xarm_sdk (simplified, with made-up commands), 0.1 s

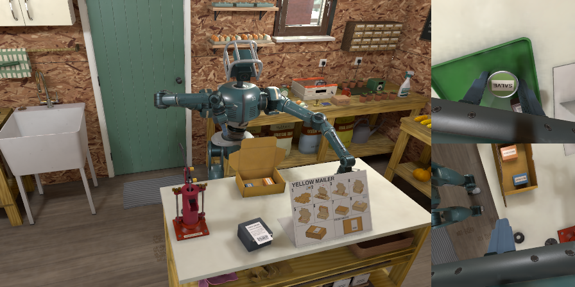R 346 -148 321, 7 27 -96, 99 5 9, 0. L 568 473 22, 0 0 -100, 94 -35 0, 50. Base. Camera 1770 -471 1090, -85 16 -50, 17 98 3
right.set_servo_cartesian([346.4, -148.0, 320.6, 174.6, -15.5, 94.1])
right.set_gripper_position(0)
left.set_servo_cartesian([567.6, 473.4, 22.5, -180.0, 0.0, 69.3])
left.set_gripper_position(389)
base.move(0.0, 0.0, 0.0)

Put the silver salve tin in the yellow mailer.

left.set_servo_cartesian([567.6, 473.3, 30.3, -179.9, 0.1, 69.3])
left.set_gripper_position(361)
